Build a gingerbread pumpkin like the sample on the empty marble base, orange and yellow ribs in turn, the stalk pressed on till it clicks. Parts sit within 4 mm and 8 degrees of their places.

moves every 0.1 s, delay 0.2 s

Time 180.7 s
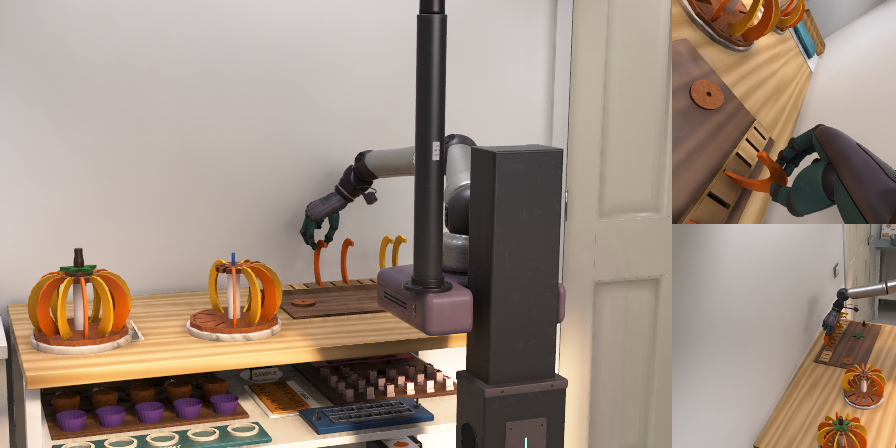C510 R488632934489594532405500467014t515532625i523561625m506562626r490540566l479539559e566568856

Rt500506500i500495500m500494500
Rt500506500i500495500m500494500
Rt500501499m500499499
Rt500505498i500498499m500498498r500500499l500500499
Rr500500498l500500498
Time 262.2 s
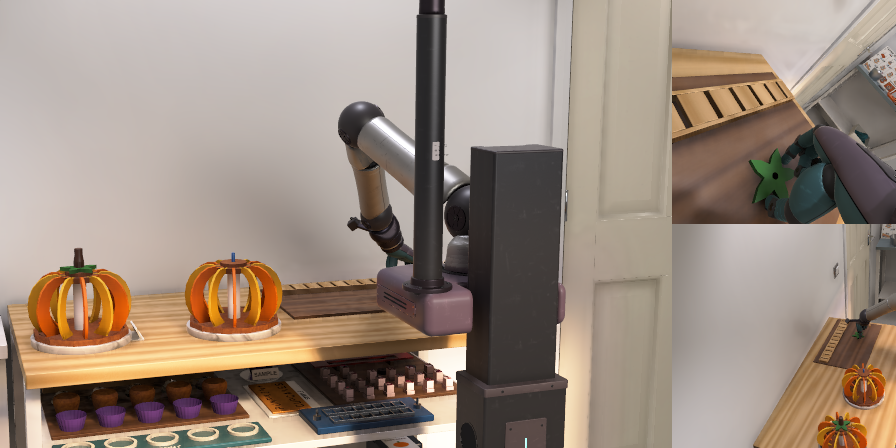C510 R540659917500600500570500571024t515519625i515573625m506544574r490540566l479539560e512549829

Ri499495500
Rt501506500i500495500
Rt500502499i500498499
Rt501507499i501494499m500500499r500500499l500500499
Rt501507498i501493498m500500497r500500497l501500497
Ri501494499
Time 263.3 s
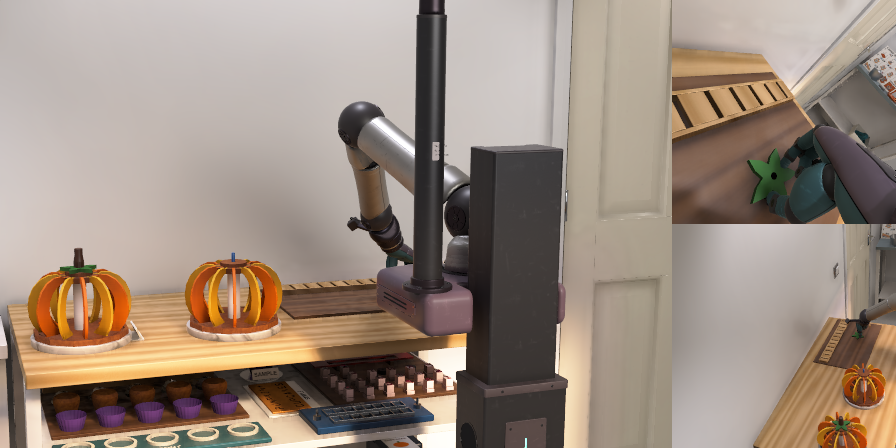C510 R540659917500600501570500571019t515522624i515569625m506544570r490540562l479539556e512549829

R500496498
R496488496500499500500
R486480488500496500500i500496499r500501499
R472475478500493500500t500505499m500500501r500501500
R458474468500489500500
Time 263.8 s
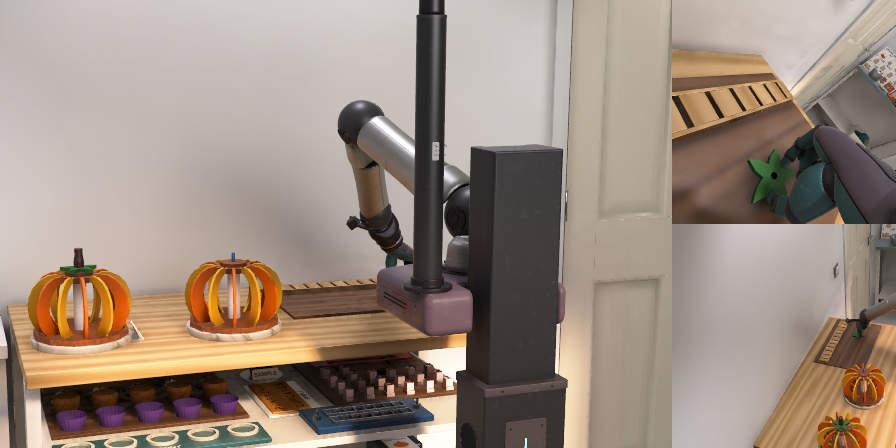C510 R538656916500600500569500572019t515523624i515569625m506544566r490541560l478540554e512547827

R448473460500487500500r500500501
R443472456500486500500t500505500
R441471455500485500500
R441472454499485500500
R440472454499485500500
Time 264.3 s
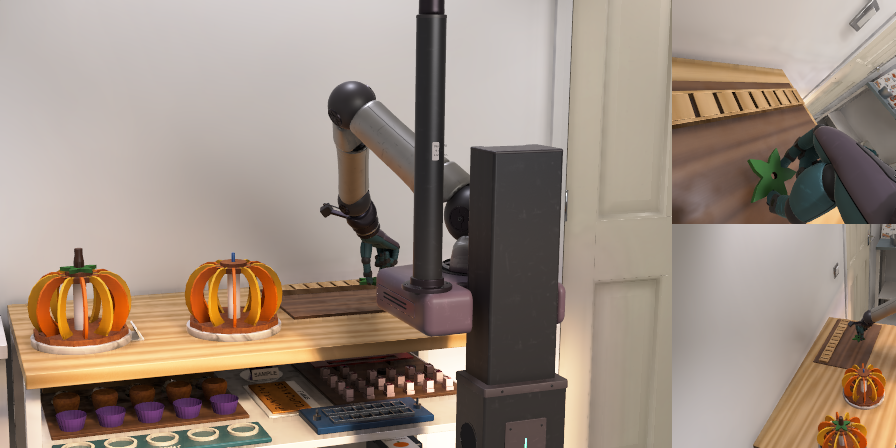C510 R518645901500600501556499583019t515523625i515570625m506544567r490542560l478540554e506536809

R440472454499485501500
R440471454500485501500
R441471454500485500500
R441472454500484500500
R440472454500485500500
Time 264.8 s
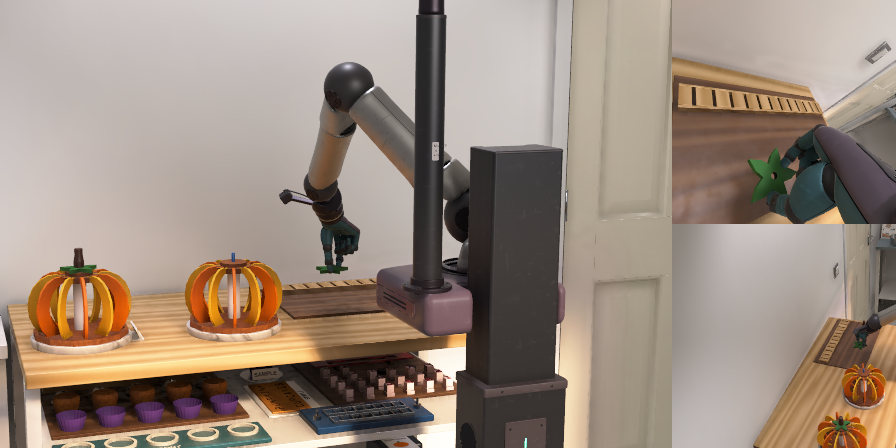C510 R496635884500600500539500592019t515523625i515570625m506544567r490542560l478540554e505528793

R440471454500485500500
R440471454500485500500
R440471454500485500500
R442472456500485501500
R445474458500486501500
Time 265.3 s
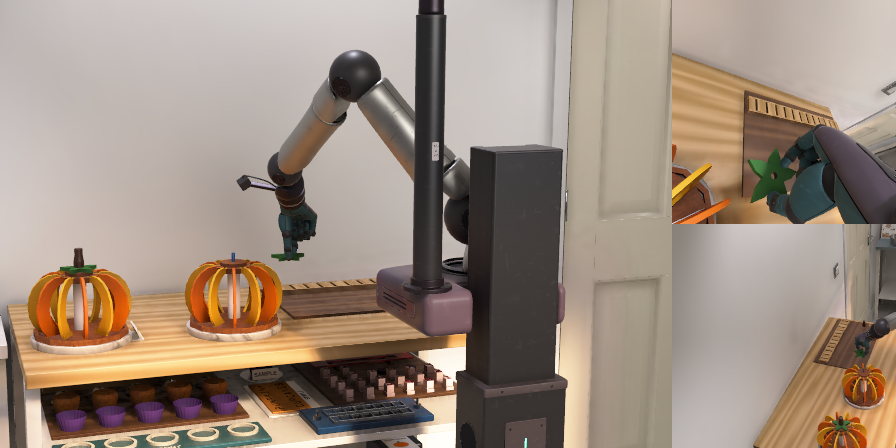C510 R468623864500600501517499599019t515523625i515570625m506544567r490542560l478540554e508521775

R453477463499488501500
R463482470499490500500
R475487480500493500500
R487493489500496500500
hold
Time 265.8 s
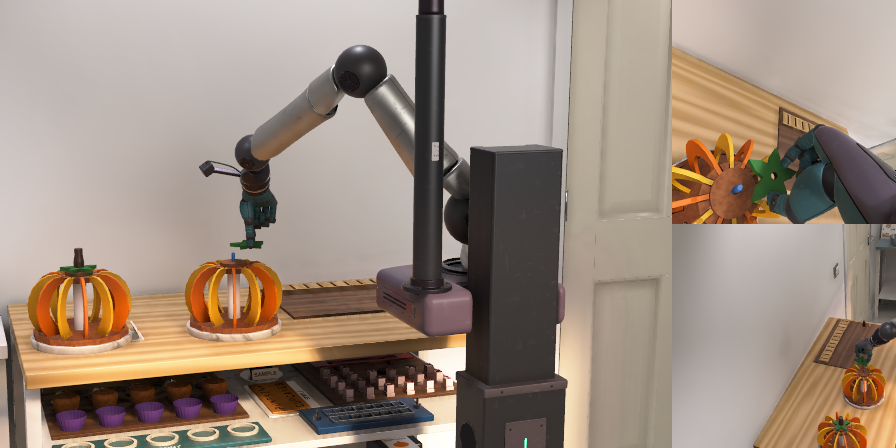C510 R451615850500600500501500600019t515523625i515570625m506544567r490542560l478540554e510520770

hold
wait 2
R497501495
R494504491500500501500
R491506489
R492507489
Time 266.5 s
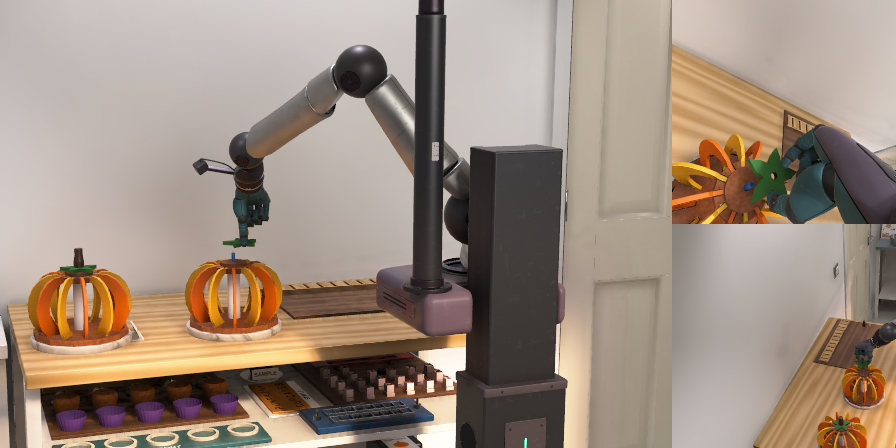C510 R447614848500600500499500600019t515523625i515570625m506544567r490542560l478540554e510520769

R494506492
R497505495
R499504497
hold
R501501499
